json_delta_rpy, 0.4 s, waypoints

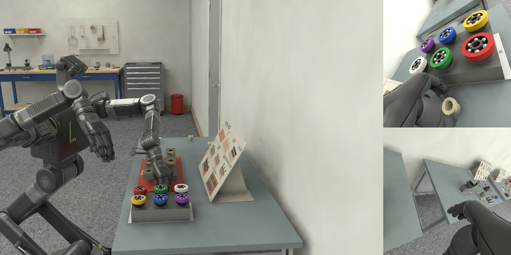R 474 -432 321, 0 0 -100, 88 -47 0, 96, tips 15 -12 123, 21 106 124, 4 106 125, -13 107 122, -28 104 102. L 544 -88 36, 0 0 -100, -78 62 0, 29, tips 15 -25 124, 24 -69 125, 6 -69 125, -10 -40 65, -21 -39 59. Base. Camera 1073 -1406 706, -27 93 -26, 96 28 -1

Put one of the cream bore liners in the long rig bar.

{"right": {"position": {"x": 0.1, "y": 0.0, "z": 0.1}, "rotation": {"roll": -0.1, "pitch": 0.0, "yaw": 0.0}}, "left": {"position": {"x": 0.3, "y": 0.1, "z": 7.9}, "rotation": {"roll": 0.1, "pitch": -0.2, "yaw": 0.0}, "grip": 0.12, "thumb": {"thumb_x": 1.0, "thumb_y": -15.8, "thumb_z": -4.5}, "index": {"index_x": -1.0, "index_y": 8.0, "index_z": -2.1}, "middle": {"middle_x": -0.1, "middle_y": 10.0, "middle_z": -3.1}, "ring": {"ring_x": 0.0, "ring_y": 0.0, "ring_z": -4.1}, "little": {"little_x": 1.3, "little_y": 0.0, "little_z": -4.2}}, "base": {"forward": -0.1, "left": 0.0, "turn_left": 0.0}}
